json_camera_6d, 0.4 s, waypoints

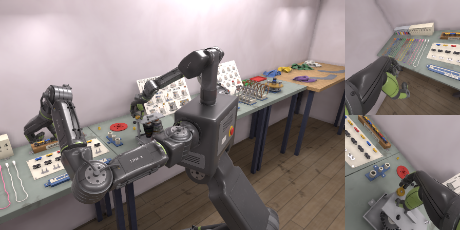R -206 9 1448, 1 91 42, -82 -24 52, 37, tips 15 20 124, 24 73 126, 6 73 125, -10 41 66, -21 40 59. L -453 95 871, 0 82 57, 100 0 0, 23, tips 17 -20 107, 16 -73 108, 6 -44 74, -10 -40 66, -22 -39 60. Base. Camera 769, -1 -91 -42
{"right": {"position": [-0.206, 0.009, 1.448], "rotation": [-0.571, 0.352, -0.742, -0.821, -0.236, 0.521], "gripper": 0.037, "thumb": [0.015, 0.020, 0.124], "index": [0.024, 0.073, 0.126], "middle": [0.006, 0.073, 0.125], "ring": [-0.010, 0.041, 0.066], "little": [-0.021, 0.040, 0.059]}, "left": {"position": [-0.453, 0.095, 0.871], "rotation": [-0.002, -0.574, 0.819, 1.000, -0.005, -0.001], "gripper": 0.023, "thumb": [0.017, -0.020, 0.107], "index": [0.016, -0.073, 0.108], "middle": [0.006, -0.044, 0.074], "ring": [-0.010, -0.040, 0.066], "little": [-0.022, -0.039, 0.060]}, "base": [0.000, 0.000, 0.000]}

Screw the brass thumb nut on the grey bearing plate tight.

{"right": {"position": [-0.206, 0.009, 1.450], "rotation": [0.040, 0.417, -0.908, -0.999, 0.018, -0.036], "gripper": 0.037, "thumb": [0.015, 0.020, 0.124], "index": [0.024, 0.074, 0.126], "middle": [0.006, 0.072, 0.125], "ring": [-0.010, 0.041, 0.065], "little": [-0.022, 0.040, 0.059]}, "left": {"position": [-0.453, 0.095, 0.871], "rotation": [-0.001, -0.573, 0.819, 1.000, -0.004, -0.001], "gripper": 0.023, "thumb": [0.017, -0.020, 0.107], "index": [0.017, -0.074, 0.108], "middle": [0.006, -0.044, 0.074], "ring": [-0.010, -0.040, 0.066], "little": [-0.021, -0.039, 0.059]}, "base": [0.000, 0.000, 0.000]}
